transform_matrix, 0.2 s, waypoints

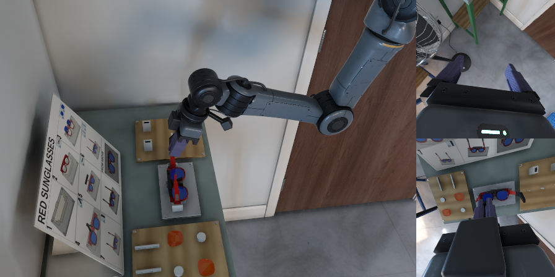R 405 -581 1035, 24 -24 -94, -70 -71 0, 7. L 476 47 1040, -10 -51 -85, -97 25 -3, 94. Base. Camera 951 -109 1811, -58 -40 -71, -60 80 4
right matrix: 0.670 -0.703 0.240 0.405 -0.659 -0.711 -0.243 -0.581 0.341 0.004 -0.940 1.035; gripper: 0.007
left matrix: -0.231 -0.967 -0.104 0.476 -0.821 0.251 -0.513 0.047 0.522 -0.033 -0.852 1.040; gripper: 0.094
base: 0.000 0.000 0.000

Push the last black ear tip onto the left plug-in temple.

right matrix: 0.669 -0.702 0.243 0.430 -0.660 -0.712 -0.239 -0.558 0.341 -0.001 -0.940 1.009; gripper: 0.000
left matrix: -0.231 -0.967 -0.103 0.476 -0.821 0.251 -0.513 0.047 0.522 -0.034 -0.852 1.041
